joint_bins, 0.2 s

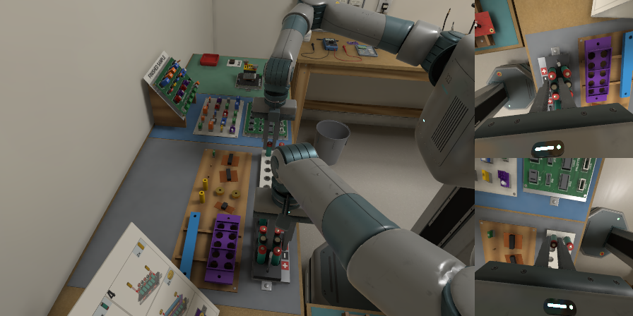R joints 99 25 -106 109 -86 76 -12, 548 -71 55, 0 0 -100, -100 -7 0, 17. L joints 106 56 -115 124 -90 75 -21, 496 298 57, 0 0 -100, 100 7 0, 24. Torso joints 654. Base. Camera 539 695 669, 11 -74 -67, -98 -17 3

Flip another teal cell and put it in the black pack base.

133 129 132 129 134 132 127 16 134 129 132 129 136 134 126 55 128 128 128 128
